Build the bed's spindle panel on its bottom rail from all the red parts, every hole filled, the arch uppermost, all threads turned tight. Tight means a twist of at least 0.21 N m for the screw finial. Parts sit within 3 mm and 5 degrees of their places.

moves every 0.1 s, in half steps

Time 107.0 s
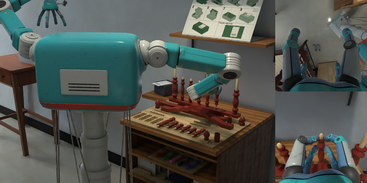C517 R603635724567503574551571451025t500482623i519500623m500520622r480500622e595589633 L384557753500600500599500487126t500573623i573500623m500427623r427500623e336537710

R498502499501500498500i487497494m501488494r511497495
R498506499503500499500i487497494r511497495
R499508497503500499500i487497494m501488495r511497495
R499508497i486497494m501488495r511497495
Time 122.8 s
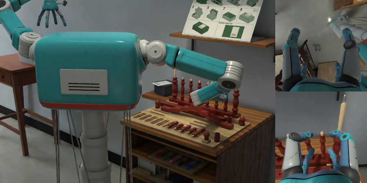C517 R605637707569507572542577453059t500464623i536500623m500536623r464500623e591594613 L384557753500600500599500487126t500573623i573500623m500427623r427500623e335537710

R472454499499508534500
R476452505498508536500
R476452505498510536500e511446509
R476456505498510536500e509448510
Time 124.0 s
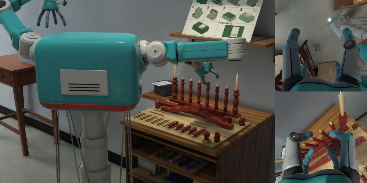C517 R590620710557563552462577448060t500464623i537500623m500537623r464500623e595569621 L384557753500600500599500487126t500573623i573500623m500427623r427500623e336537710

R482510506493520532500
R481516505494520530500
R481520503492522529500
R483524504490524528500
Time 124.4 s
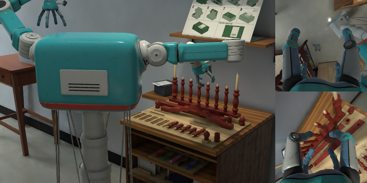C517 R586625711548578540438562452060t500464623i537500623m500537623r464500623e596571627 L384557753500600500599500487126t500573623i573500623m500427623r427500623e336537710

R482530506490524528500
R482534506491522527500
R483538504491524527500
R485540505489524526500
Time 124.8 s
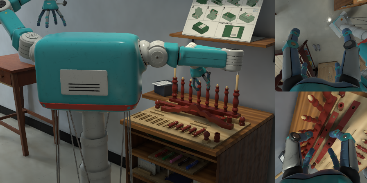C517 R582632713538588528421547460060t500464623i537500623m500537623r464500623e596582633 L384557753500600500599500487126t500573623i573500623m500427623r427500623e336537710

R485540505489524526500
R485540505489524526500
R484542502489526526500
R483542504489526526500
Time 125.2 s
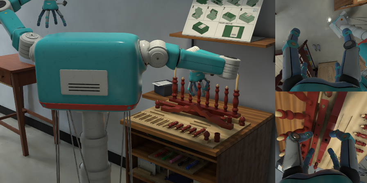C517 R578643713521597513406524475060t500464623i537500623m500537623r464500623e594592639 L384557753500600500599500487126t500573623i573500623m500427623r427500623e336537710

R485542505489524526500
R485540505490524524500
R486538503490522524500
R488530502492518520500
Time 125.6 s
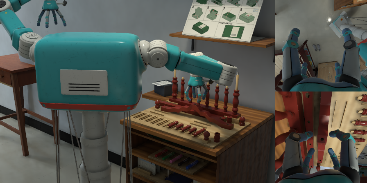C517 R575652714504600503401504490060t500464623i537500623m500537623r464500623e592600642 L384557754500600500599500487126t500573623i573500623m500427623r427500623e336537710

R493522501494514515500
R496512500497508507500
hold
hold
hold
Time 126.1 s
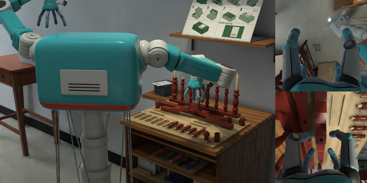C517 R574655715499600500400499495060t500464623i537500623m500537623r464500623e591603644 L384557753500600500599500487126t500573623i573500623m500427623r427500623e336537710

R501510498503500499500
R501522498
R501528498
R501526498
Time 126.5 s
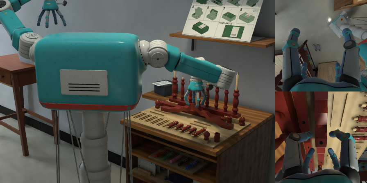C517 R574658715500600501400500495060t500464623i537500623m500537623r464500623e590604643 L384557753500600500599500487126t500573623i573500623m500427623r427500623e336537710

R501524498
R501518498
R499510497
hold
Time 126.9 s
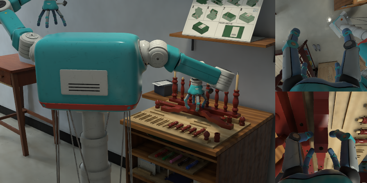C517 R574663715500600501400500495060t500464623i537500623m500537623r464500623e589606643 L384557753500600500599500487126t500573623i573500623m500427623r427500623e336537710

R500498500
hold
Rt500503500i496500500m500496500r504500500
Rt500504500i495500500
Rm500496500r504500500
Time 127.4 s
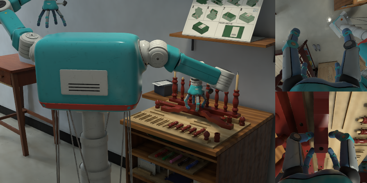C517 R574663715500600501400500495054t500466623i533500623m500534623r466500623e589606643 L384557753500600500599500487126t500573623i573500623m500427623r427500623e336537710

Rt500504500i495500500m500496500r504500500
Rt500504500i495500500m500496500r504500500
Ri495500500m500496500r504500500
Rt500499500i501500500m500496500r504500500
Rt500503499i494500498m500495499r505500499
Rt500513495i480500492m500482493r519500493
Rt500522491i468500484m500470485r531500485
R501496498t500524489i466500481m500467482r534500481
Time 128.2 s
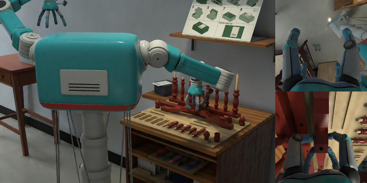C517 R574664715500600501400500495043t500472622i528500622m500528622r471500622e589606643 L384557754500600500599500487126t500573623i573500623m500427623r427500623e336537710

R501486498i467500482r533500482
R501476498t500522490
R498474499
R498476499e500500500
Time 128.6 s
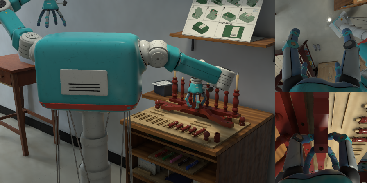C517 R574661715500600501400500495042t500472622i528500622m500527622r472500622e590605643 L384557754500600500599500487126t500573623i573500623m500427623r427500623e336537710

R500484500e498502499
hold
hold
hold
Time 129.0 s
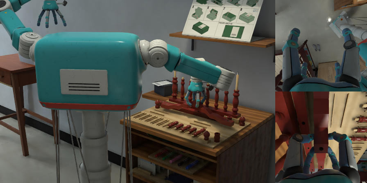C517 R574659715500600501400500495042t500472622i528500622m500527622r472500622e590605643 L384557754500600500599500487126t500573623i573500623m500427623r427500623e335537710

R500496480500504500500
R499498461500508500500
R500498444500512500500
R499498439500514500500
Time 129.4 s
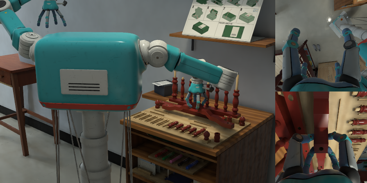C517 R574659708500600501400500501042t500472622i528500622m500527622r472500622e591603636 L384557754500600500599500487126t500573623i573500623m500427623r427500623e335537710

R500504454498510499500
R500512474
R500514489500502500500
R500512496
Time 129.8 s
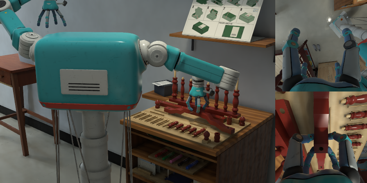C517 R574662701500600501400500505042t500472622i527500622m500527622r472500622e591602630 L384557754500600500599500487126t500573623i573500623m500427623r427500623e335537710

R499506497
hold
hold
R500496500500500500500
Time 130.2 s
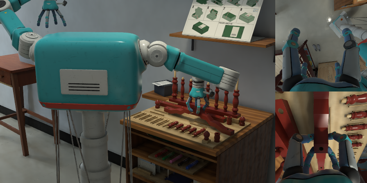C517 R574663701500600501400500506042t500472622i527500622m500527622r472500622e591602630 L384557753500600500599500487126t500573623i573500623m500427623r427500623e335537710

Ri468501483m499469484r532501483
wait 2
R500498500t500519492i472501486m499473487r528501486
Rt500508497i487500496m500488496r513500496
Rt500499500i501500500m500501500r499500500
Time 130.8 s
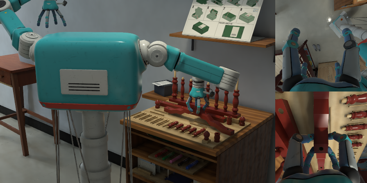C517 R574663701500600502400500506043t500472622i528500623m500528622r472500622e591602630 L384557753500600500599500487126t500573623i573500623m500427623r427500623e335537710

Rt500498500i502500500m500502500r498500500
Rt500497500i503500500m500503500r497500500
Rt500497500i503500500m500503500r497500500
Rt500494500i506500500m500506500r494500500
Rt500494500i506500500m500506500r494500500
Rt500497501m500504501
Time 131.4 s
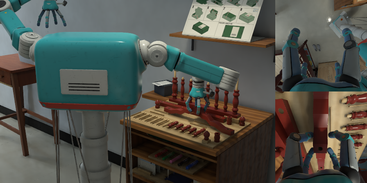C517 R574663701500600501400500506057t500465622i535500623m500534622r465500623e591603630 L384557753500600500599500487126t500573623i573500623m500427623r427500623e335537710

Rt500499501m500502501r498500501
hold
hold
Rt500503500i498500500m500498500r503500500
Rt500505500i496500501m500495500r506500500
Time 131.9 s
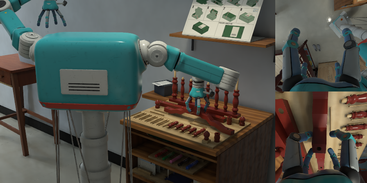C517 R574663701500600501400500506060t500463623i537500623m500537623r463500624e591603630 L384557753500600500599500487126t500573623i573500623m500427623r427500623e335537710

Rt500505500m500495500
Rt500505500i495500500m500495500r506500500
Rt500505500i494500500m500495500r506500500
Rt500505500i494500500m500495500r506500500
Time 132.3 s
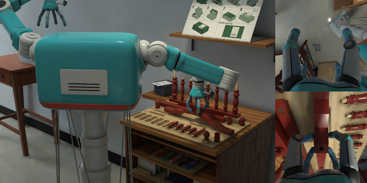C517 R574663701500600501400500506049t500470623i532500623m500531623r469500624e591603630 L384557753500600500599500487126t500573623i573500623m500427623r427500623e335537710

Rt500501500i495500500m500499500r501500500
Rt500508497i489500496m500488496r512500496
Rt500517492i476500489m500475489r525500488
Rt500526487i466500480m500465480r536500479
Ri467500482m500466482r534500481
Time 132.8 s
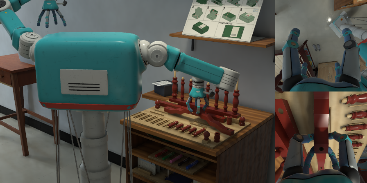C517 R574663701500600501400500506042t500473622i528500622m500528622r473500622e591603630 L384557754500600500599500487126t500573623i573500623m500427623r427500623e335537710

R499494497t500523489
hold
hold
hold
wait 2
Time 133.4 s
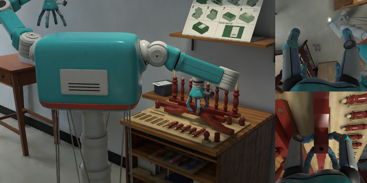C517 R574663701500600501400500506042t500473622i528500622m500528622r473500622e591602630 L384557754500600500599500487126t500573623i573500623m500427623r427500623e335537710

R500492500
hold
hold
hold
R499498497499502497500
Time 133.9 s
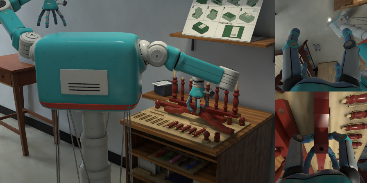C517 R574662701500600501400500506042t500473622i528500622m500528622r473500622e591602630 L384557754500600500599500487126t500573623i573500623m500427623r427500623e335537710

R500500496499506497500
R499502497
R499504497498502499500
R498502499
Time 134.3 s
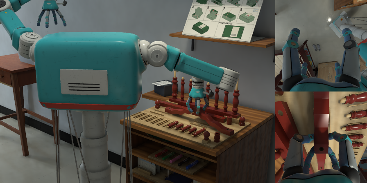C517 R574663701501600500400501509042t500473622i528500622m500528622r473500622e591603630 L384557753500600500599500487126t500573623i573500623m500427623r427500623e335537710

hold
hold
R501496498
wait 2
Rt500512495i482500493m500482493r518500493
Rt500499500i499500500m500499500r501500500
Rt500499500i501500500m500501500r499500500
Rt500498500i502500500m500502500r498500500
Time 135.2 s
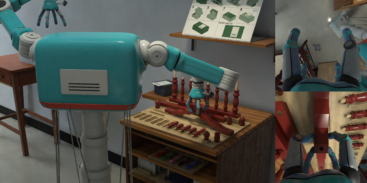C517 R574664701501600500400501509046t500471623i530500623m500530623r470500623e591603631 L384557753500600500599500487126t500573623i573500623m500427623r427500623e335537710

Rt500497500i503500500m500503500r497500500
Rt500494500i506500500m500506500r494500500
Rt500493500i506500500m500506500r493500500
Rt500495500
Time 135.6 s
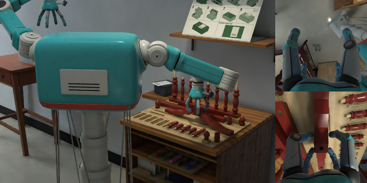C517 R574663701501600500400501509058t500464623i536500623m500536623r465500623e591603631 L384557753500600500599500487126t500573623i573500623m500427623r427500623e335537710

Ri502500500m500502500r497500500
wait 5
R499500497
hold
hold
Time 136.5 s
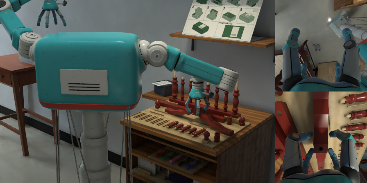C517 R574664701501600500400501509061t500463623i537500623m500537623r463500623e591603630 L384557753500600500599500487126t500573623i573500623m500427623r427500623e335537710

hold
R500478500t500501500i497500499m500497499r503500499
R495458507501498498500t500507499i489500498m500489498r511500498
R475454533504496495500t500502500i496500499m500496499r504500499
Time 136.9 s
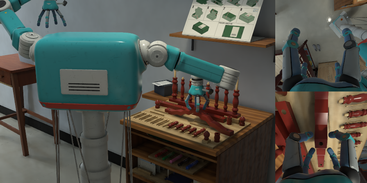C517 R574660701502600500400502508056t500464623i534500622m500534622r466500622e592601631 L384557753500600500599500487126t500573623i573500623m500427623r427500623e335537710

R454462559510496491500t500508499i489500498m500489498r511500498
R441476575514494488500t500497501i505500501m500505501r495500501
R439488583514492486500t500497501
R454504589517490485500m500508502
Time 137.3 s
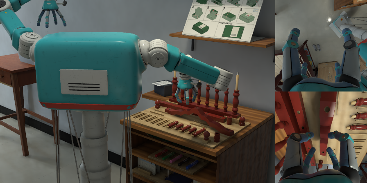C517 R561655719511599511401511503054t500465623i533500622m500533622r467500623e588607646 L384557753500600500599500487126t500573623i573500623m500427623r427500623e335537710

R477522588520490484500i504500501
R512542570517490485500
R538554548514492488500
R544548529512494492500
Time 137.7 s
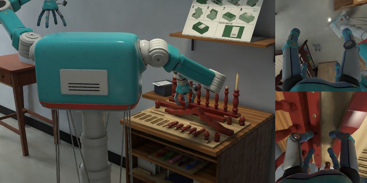C517 R565664734520596522402521499058t500464623i536500623m500536623r465500623e584612655 L384557754500600500599500487126t500573623i573500623m500427623r427500623e335537710

R534532518509496493500
R517516507
R504504500
hold
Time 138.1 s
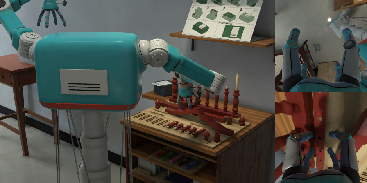C517 R568668736522594525403523498058t500464623i536500623m500536623r465500623e583613654 L384557754500600500599500487126t500573623i573500623m500427623r427500623e335537710

hold
hold
R504512502
R507526505
R506526507
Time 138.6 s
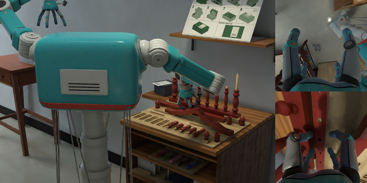C517 R569671736522594525403523498058t500464623i536500623m500536623r465500623e582614654 L384557753500600500599500487126t500573623i573500623m500427623r427500623e335537710

R505518504
R502510501
R500506500
R499502497
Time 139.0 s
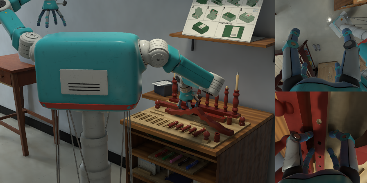C517 R570674737522594525403523498058t500464623i536500623m500536623r465500623e582615655 L384557753500600500599500487126t500573623i573500623m500427623r427500623e335537710

R497498497
R496498494
R494498493
R495498491
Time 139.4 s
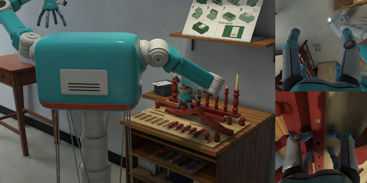C517 R569674736522594525403523498058t500464623i536500623m500536623r463500623e582615654 L384557754500600500599500487126t500573623i573500623m500427623r427500623e335537710

R492498492
R494498493r502500500
Rr503500500
hold
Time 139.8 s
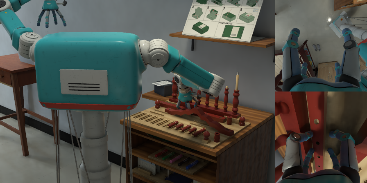C517 R568674735522594525403523498059t500464623i536500623m500536623r462500623e582616654 L384557754500600500599500487126t500573623i573500623m500427623r427500623e335537710

Rr504500500
R501498498499500502500
R504496502497498503500t500501500
R508496506493498506500r505500499
R510498508491498507500
